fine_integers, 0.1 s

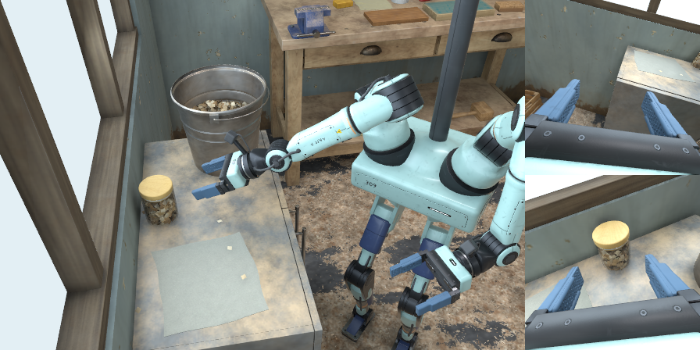R 437 -418 949, 42 -79 -44, -88 -47 0, 94. L 413 140 894, 80 -56 -22, -57 -82 1, 94. Camera 1086 274 1748, -61 -47 -64, -59 81 -3
43735,-41844,94863,19543,-11758,12226,9400,41324,13980,89425,20907,-6461,16680,9400

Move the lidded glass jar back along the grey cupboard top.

done
